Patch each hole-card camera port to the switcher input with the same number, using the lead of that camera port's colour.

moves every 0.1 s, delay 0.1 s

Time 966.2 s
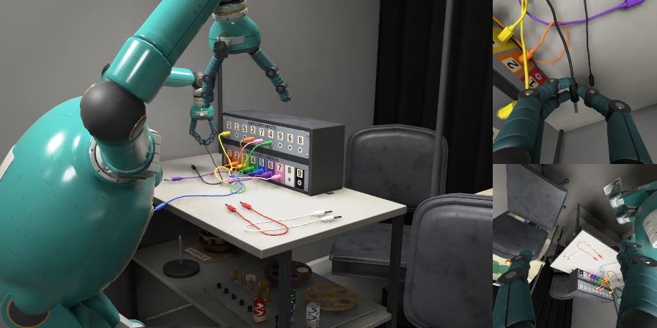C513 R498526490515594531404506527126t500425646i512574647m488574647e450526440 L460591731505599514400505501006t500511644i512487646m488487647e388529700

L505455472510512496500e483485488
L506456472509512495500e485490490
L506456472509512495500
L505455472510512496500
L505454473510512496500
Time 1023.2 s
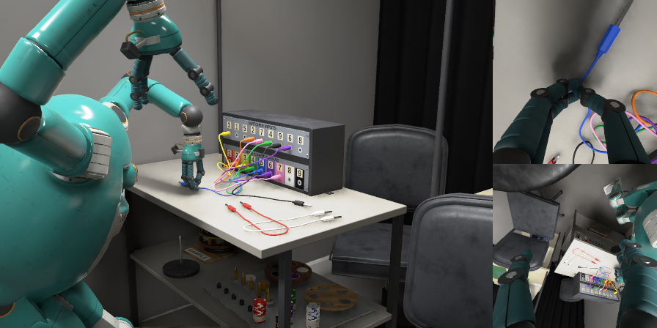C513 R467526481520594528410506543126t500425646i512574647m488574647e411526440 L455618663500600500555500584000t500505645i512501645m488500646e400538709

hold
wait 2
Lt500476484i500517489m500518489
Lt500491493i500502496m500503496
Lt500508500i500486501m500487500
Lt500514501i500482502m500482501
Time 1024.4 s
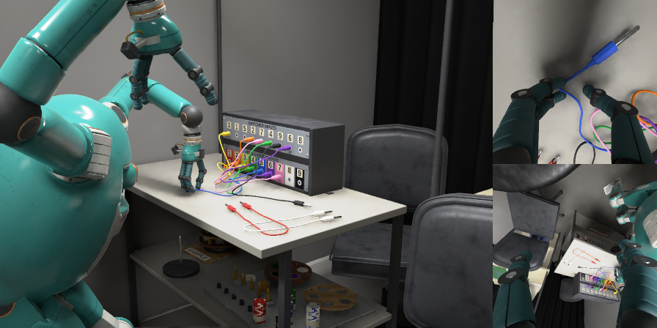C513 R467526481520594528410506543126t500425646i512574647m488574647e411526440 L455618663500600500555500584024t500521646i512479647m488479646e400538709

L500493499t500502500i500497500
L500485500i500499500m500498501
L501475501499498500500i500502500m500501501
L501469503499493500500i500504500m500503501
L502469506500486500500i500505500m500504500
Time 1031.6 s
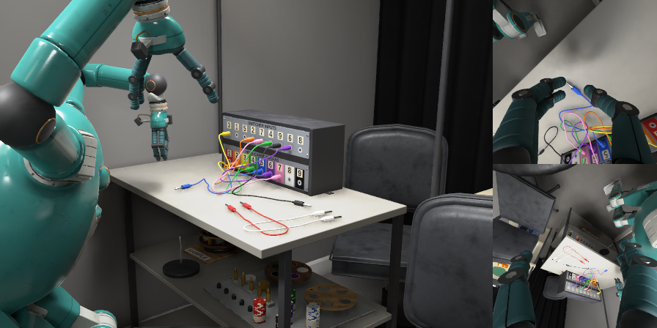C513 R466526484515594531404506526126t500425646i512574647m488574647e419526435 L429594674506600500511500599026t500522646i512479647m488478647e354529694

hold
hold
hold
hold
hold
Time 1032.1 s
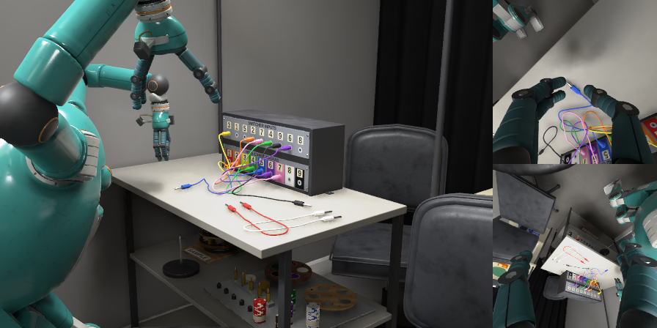C513 R467526485515594531404506526126t500425646i512574647m488574647e419526435 L430594675505600499511500599026t500522646i512479647m488478647e355529694

L501500500500501500500
L502500499500503501500
L505500499500511502500
L508500498501519503500
L509500497502527504500
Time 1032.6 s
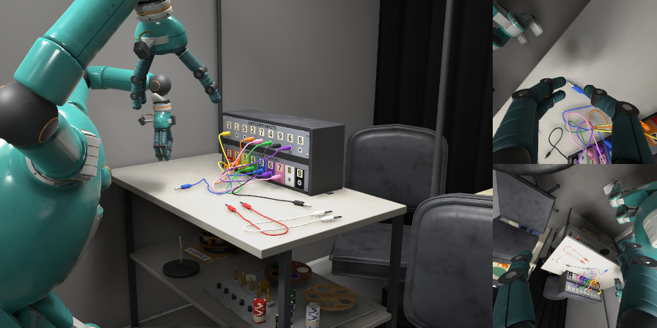C513 R467526485515594531404506526126t500425646i512574647m488574647e419526435 L432594674503600499523500597026t500522646i512479647m488478647e357531696

L510501496502534505500
L512500496503537506500
L512500496504537505500
L511501496505538504500
L511501496505538504500
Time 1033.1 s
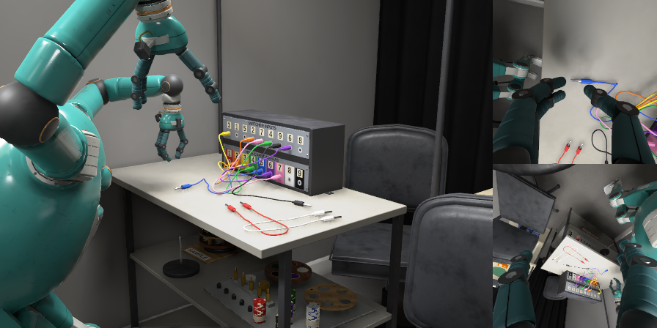C513 R467526485515594531404506526126t500425646i512574647m488574647e419526435 L437594673496600506578500563026t500522646i512479647m488478647e371544701

L511506496506537503500e518511501
L511512496506537502500
L509521496506536501500
L508529497505532501500
L506530498504523500500
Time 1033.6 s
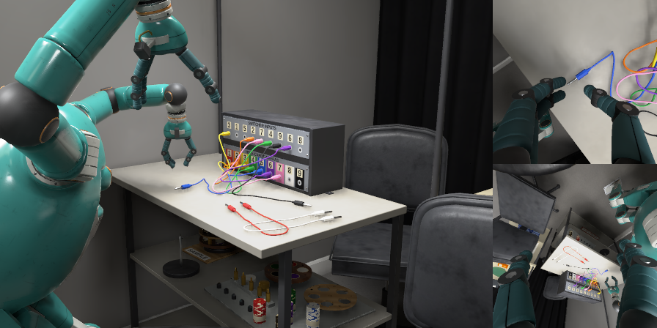C513 R467526485515594531404506526126t500425646i512574647m488574647e419527435 L443601671500598519600500498026t500522646i512479647m488478647e381551701

L503527499502514499500
L501518500501506499500
L500509500
L501504500500500500500
hold
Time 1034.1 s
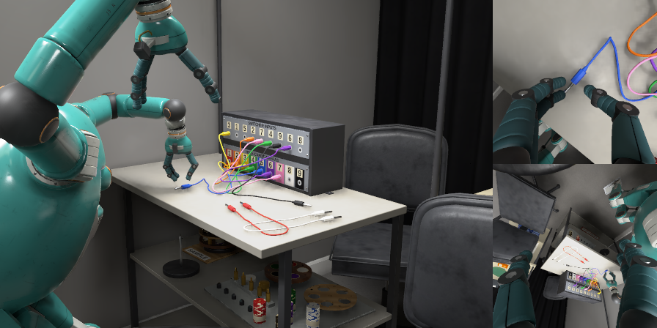C513 R467526485515594531404506526126t500425646i512574647m488574647e419527435 L445611671505598521598500480026t500522646i512479647m488478647e381556701

L500500500
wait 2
L500500500500503500500
L501500502500507500500
L502499504500514500500
L503499505500519500500
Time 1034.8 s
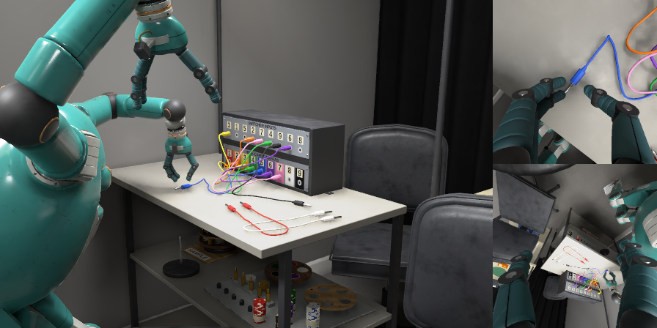C513 R467526485515594531404506526126t500425646i512574647m488574647e419527435 L445612671505598521597500477026t500522646i512479647m488478647e380555701

L503500505500520500500e491487499
L503500504500515500500e492482499
L501500502500507500500e496487499
L500500500500502500500
hold
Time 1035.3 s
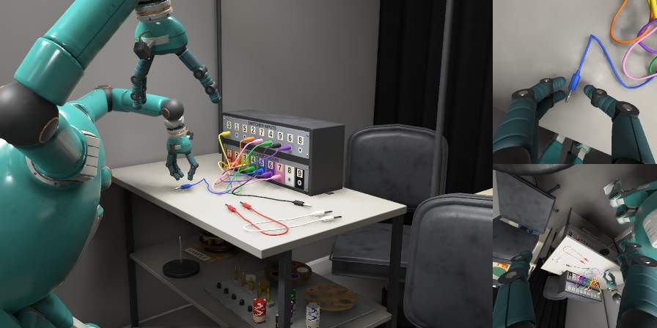C513 R467526485515594531404506526126t500425646i512574647m488574647e419526435 L446611673511598518586500449026t500522646i512479647m488478647e376549701

hold
L500500500500496500500
L500500500500490500500
L501499500499476500500
L502498500498463500500
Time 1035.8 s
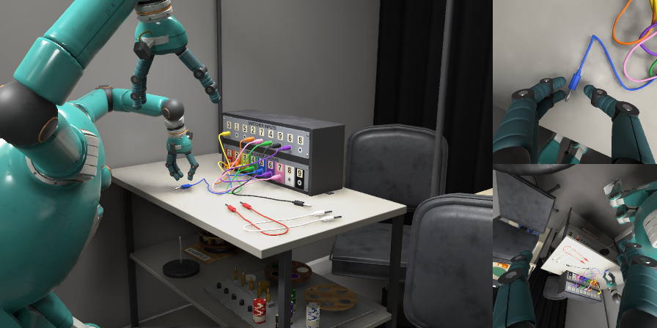C513 R467526485515594531404506526126t500425646i512574647m488574647e419526435 L446611673510598519589500455026t500522646i512479647m488478647e377550701

L502498500498455500500
L501498501498450500500
L501498501498448499500
L501498501498448499500e508501499
L501498501498448498500
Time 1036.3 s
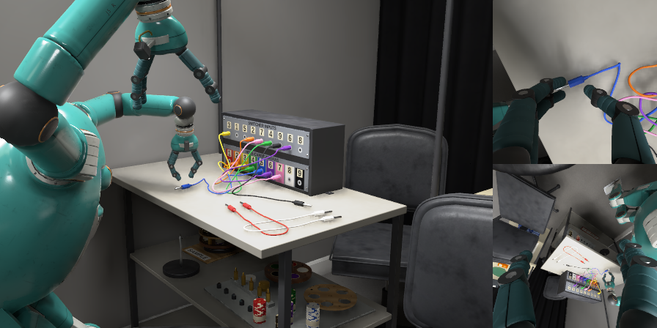C513 R467526485515594531404506526126t500425646i512574647m488574647e419526435 L447610673495598517596500528026t500522646i512479647m488478647e385555701

L501498502499448498500
L500499502499448498500
L500499502499448498500
L500499502500448497500
L501499501500449497500
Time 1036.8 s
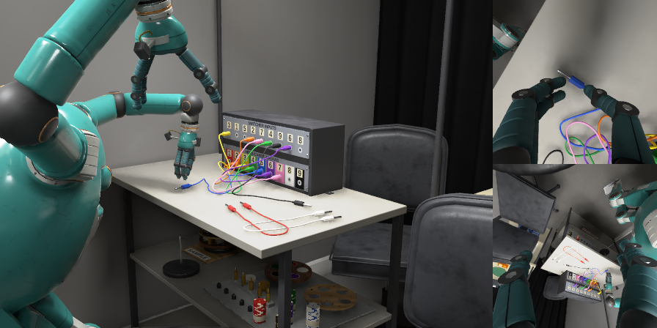C513 R467526485515594531404506526126t500425646i512574647m488574647e419526435 L447609674486599503520500598026t500522646i512479647m488478647e386554701

L501499501501449497500e491492502
L500500501501448498500
L500500501501448498500
L500499501502448498500
L500500501502448498500
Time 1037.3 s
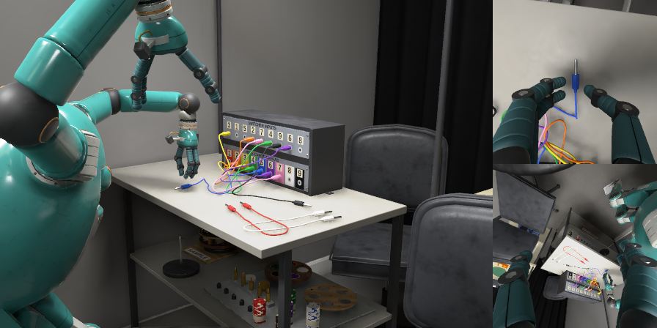C513 R467526485515594531404506526126t500425646i512574647m488574647e419526435 L447609674493600494430500571026t500522646i512479647m488478647e380551701

L500500500502448498500
L500501500502448499500
L500501501502448500500
L500501501502448500500e498494499
L500501500502448500500
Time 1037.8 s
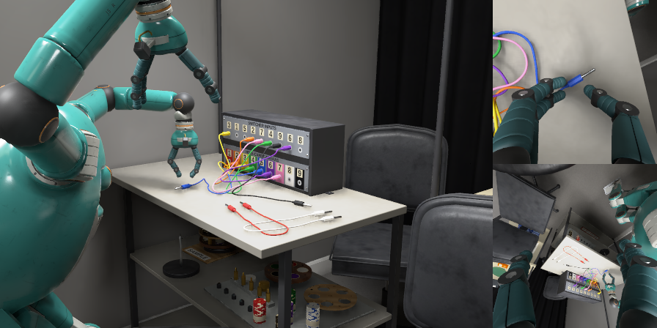C513 R467526485515594531404506526126t500425646i512574647m488574647e419526435 L448609674501600495402500481026t500522646i512479647m488478647e376549701

L500501500502448501500
L501502500501448501500
L501502501501448501500
L500502501501448502500
L501502500500448502500
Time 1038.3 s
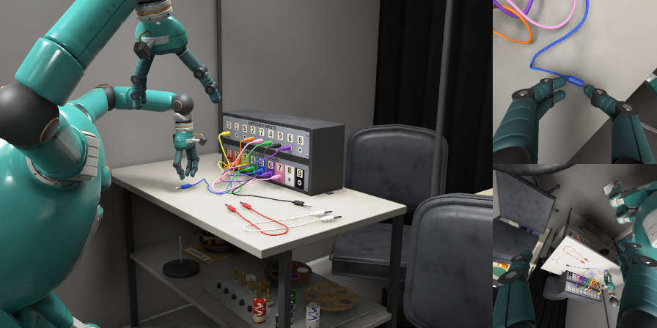C513 R467526485515594531404506526126t500425646i512574647m488574647e419527435 L448610674501600499452500412026t500522646i512479647m488478647e377549701

L501503500500449502500
L500502501500452502500e502500500
L500502501500457501500
L501501500500471500500
L500501500499485501500
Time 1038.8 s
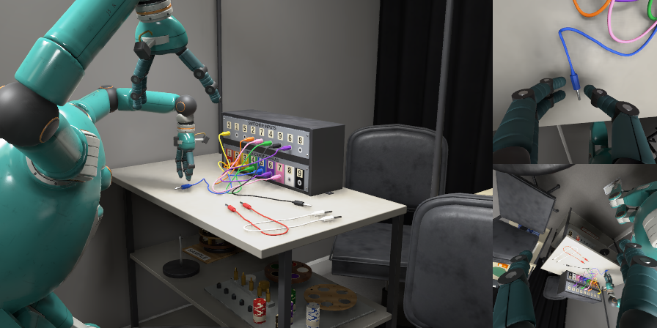C513 R467526485515594531404506526126t500425646i512574647m488574647e419526435 L448611675498600499549500413026t500522646i512479647m488478647e379550701

L500500500499493500500
L500500500500498500500
hold
hold
L500503500
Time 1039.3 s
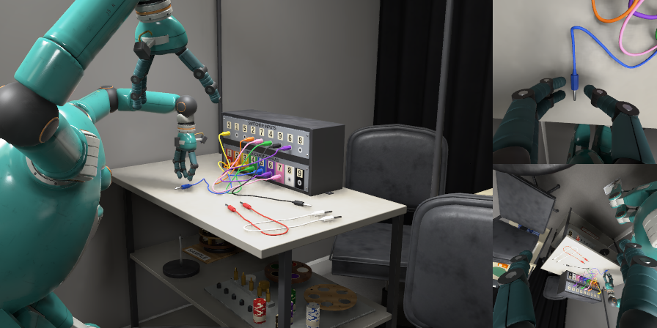C513 R467526485515594531404506526126t500425646i512574647m488574647e419526435 L448611675497600498561500421026t500522646i512479647m488478647e379550701

L501507500
L501511500500501500500
L500513500
L500514500
L500512500
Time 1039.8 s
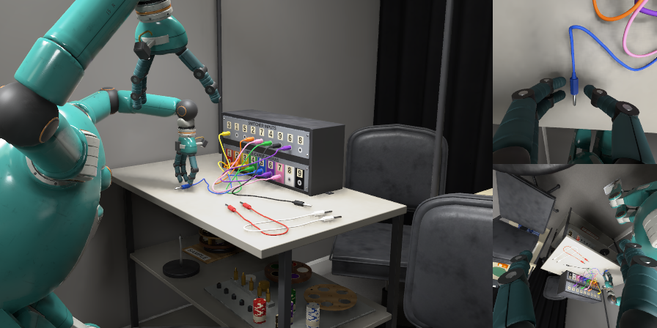C513 R467526485515594531404506526126t500425646i512574647m488574647e419526435 L448616675497600498561500421026t500522646i512479647m488478647e380551701

L500508501
L500505501
L500503500
hold
Li500500499
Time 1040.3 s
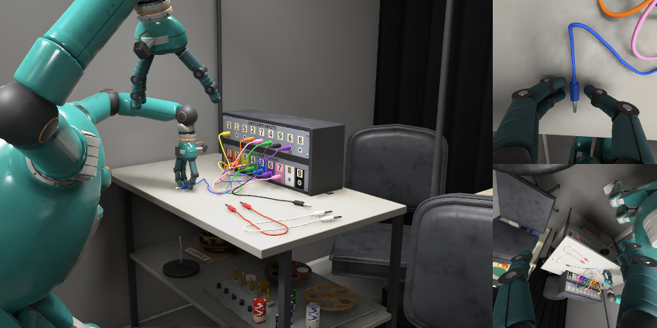C513 R467526485515594531404506526126t500425646i512574647m488574647e419526435 L448619675497600498561500421026t500522646i512479647m488478647e380553701

Lt500496500i500505500m500505500
Lt500495500m500506500
Lt500495500m500506500
Lt500495500i500505500m500506500
Lt500495500i500505500m500506500
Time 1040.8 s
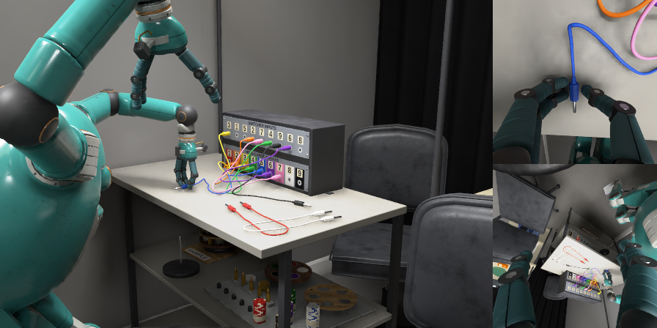C513 R467526485515594531404506526126t500425646i512574647m488574647e419526435 L448619675497600498561500421017t500518646i512482647m488484647e380553701

Lt500495500i500505500m500506500
Lt500495500i500505500m500501500
Lt500499499i500501499m500502499
Lt500487494i500510496m500511495
Lt500476487i500519491m500521490
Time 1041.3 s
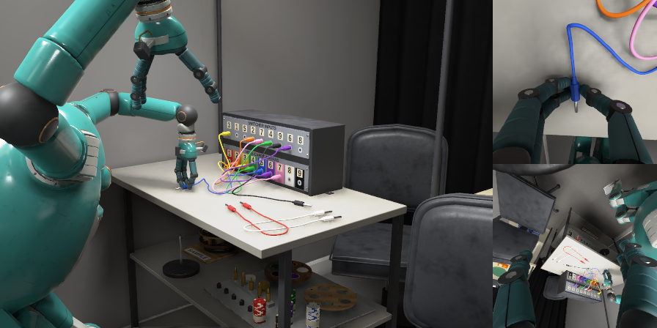C513 R467526485515594531404506526126t500425646i512574647m488574647e419526435 L448619675498600498561500421011t500515646i512486647m488487647e380553701

Lt500469481i500524488m500526487
Lt500470482
hold
hold
L499499500500502500500
L499496501500505501500
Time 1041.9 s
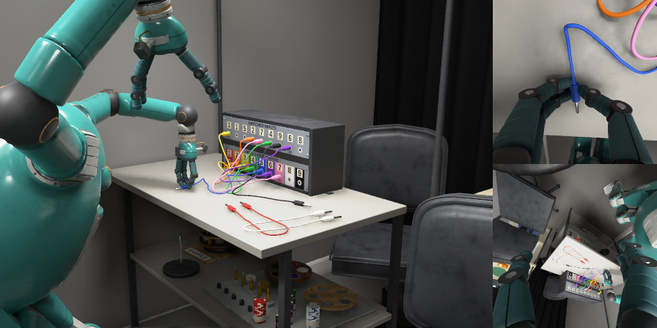C513 R467526485515594531404506526126t500425646i512574647m488574647e419526435 L448620675497600498561500421007t500512644i512488646m488489646e380553701

L500492501499509502500t500473485i500521490m500523488
L501488501499513502500t500479489i500516493m500519491
L500486502499516503500t500480490m500518492
L500484503498519503500
L500483504499524503500t500479490e505495498
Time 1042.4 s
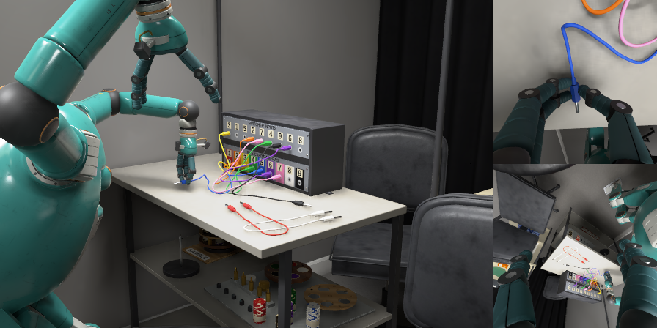C513 R467526485515594531404506526126t500425646i512574647m488574647e419526435 L448615676494600497544501410007t500513644i512488646m488489646e381552701

L500483504500530504500e507495498
L499484504501536504500
L499485504501541504500
L498484506501543504500
L498484507501544504500
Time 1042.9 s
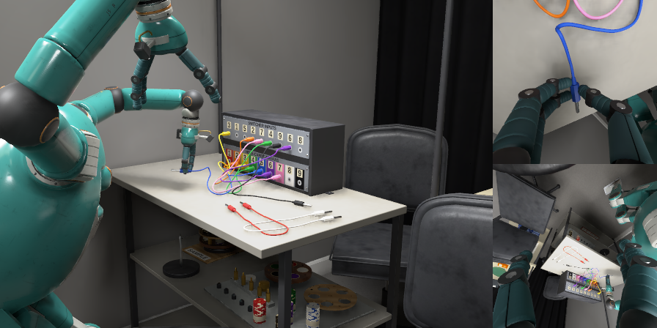C513 R467526485515594531404506526126t500425646i512574647m488574647e419527435 L448606678487599504485502401007t500513645i512488646m488489646e384550700

L498485507501544503500
L497485507501544503500
L496485508501544503500
L497485509500545503500t500477488i500517493m500519491
L497486509497546502500t500475486i500519491m500522489
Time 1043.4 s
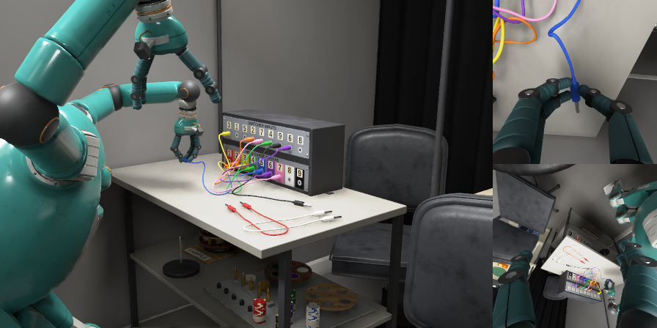C513 R467526485515594531404506526126t500425646i512574647m488574647e419527435 L446597683490598516416501445007t500513645i512488646m488489646e382548700

L497486510495547502500t500472484i500522490m500524488
L497486511495548502500t500471483i500523489m500525487e479486499
L497486511495547502500e481486498
L497487510495544502500
L498489509495540501500
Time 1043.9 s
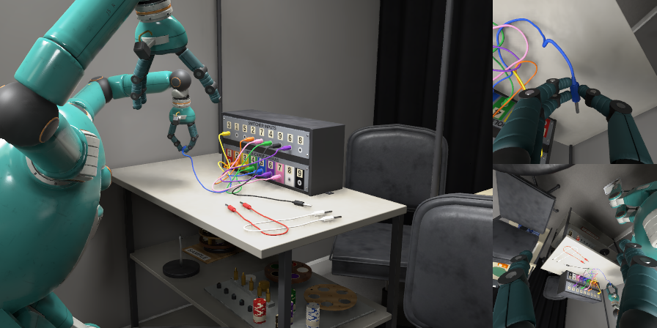C513 R467526485515594531404506526126t500425646i512574647m488574647e419527435 L445590688501599512405497530007t500513645i512488646m488489646e373541700

L499491508496534501500
L498493506497527501500t500473485i500521490m500523488
L499495504498518501500t500479489i500516493m500519491
L499497503499511501500m500518491
L500499501500506500500
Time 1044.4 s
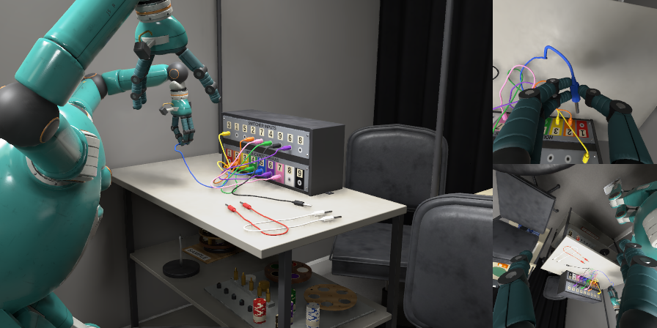C513 R467526485515594531404506526126t500425646i512574647m488574647e419527435 L444585691504600504436500577007t500513645i512488646m488489646e369539699

L500499500500502500500i500516493
hold
L500500500
B501500500
B509499500
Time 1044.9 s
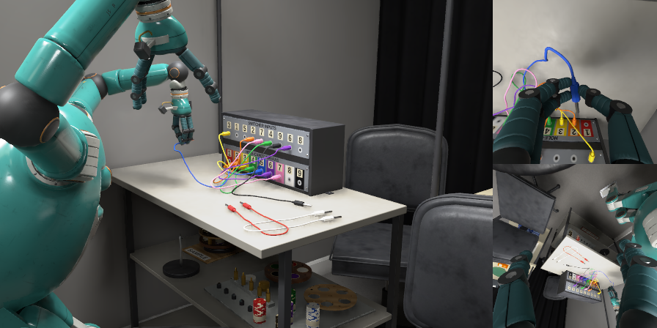C513 R467526485515594531404506526126t500425646i512574647m488574647e419527435 L444585692504600503440500580007t500513645i512488646m488489646e369539699

B524497500
B539496500
B549495500
B552494500
B548495500
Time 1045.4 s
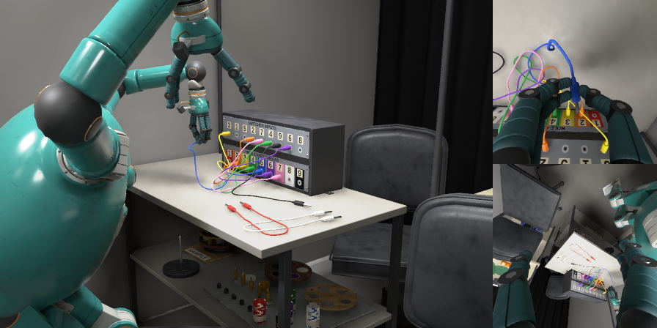C513 R485527489515594531404506526126t500425646i512574647m488574647e434527439 L462585696504600503440500580007t500513645i512488646m488489646e383539703

B538496500
B524497500
hold
hold
hold
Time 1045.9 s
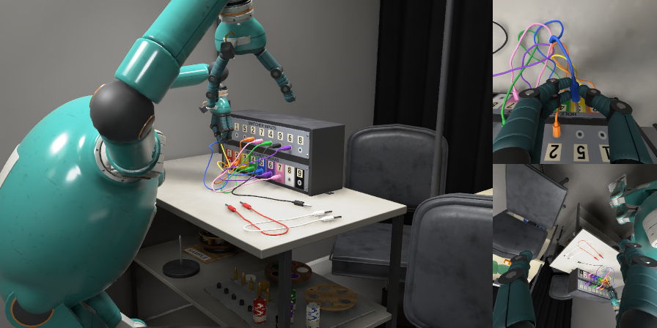C513 R500527492514594531404506526126t500425646i512574647m488574647e451527442 L477585699503600503440500580007t500513645i512488646m488489646e401539706

hold
hold
hold
hold
L502500503500501500500
